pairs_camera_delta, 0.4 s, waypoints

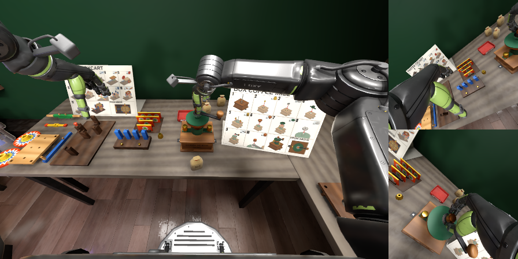R 15 -89 551, 0 69 72, -11 -72 68, 24, tips 15 27 124, 24 65 124, 7 67 125, -10 42 56, -22 41 51. L -296 -82 394, 0 69 73, 0 73 -69, 96, tips 15 12 123, 21 -106 124, 4 -106 125, -13 -107 122, -28 -104 102. Base. Head 0 47. Camera 559, 0 -69 -73

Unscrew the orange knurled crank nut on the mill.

R: position x=-1 y=-1 z=+0 rotation rx=+0.3 ry=+37.0 rz=+38.6 grip=+1 thumb thumb_x=+0 thumb_y=+2 thumb_z=+0 index index_x=+0 index_y=+0 index_z=+0 middle middle_x=+0 middle_y=-1 middle_z=+0 ring ring_x=+0 ring_y=-1 ring_z=+6 little little_x=+1 little_y=-2 little_z=+5 | L: position x=-1 y=+1 z=+0 rotation rx=+0.1 ry=+0.0 rz=+0.0 | base forward=+0 left=+0 turn_left=+0.0
